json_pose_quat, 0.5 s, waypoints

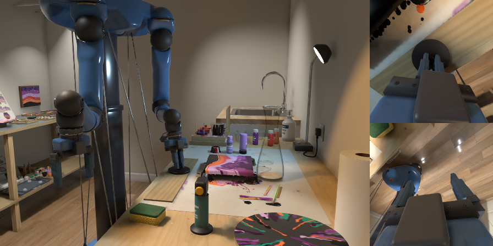R 363 -499 132, 0 0 -100, 1 -100 0, 94. L 338 33 31, 25 -9 -97, -35 -94 0, 16. Base. Camera 1138 -967 426, -60 78 -15, 79 61 -1
{"right": {"position": [0.363, -0.499, 0.132], "rotation": [0.001, -1.000, -0.003, -0.001], "gripper": 0.094}, "left": {"position": [0.338, 0.033, 0.031], "rotation": [0.021, 0.976, -0.174, 0.129], "gripper": 0.016}, "base": [0.000, 0.000, 0.000]}

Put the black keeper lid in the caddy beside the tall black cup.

{"left": {"position": [0.341, 0.065, 0.078], "rotation": [0.017, 0.981, -0.140, 0.130], "gripper": 0.000}}
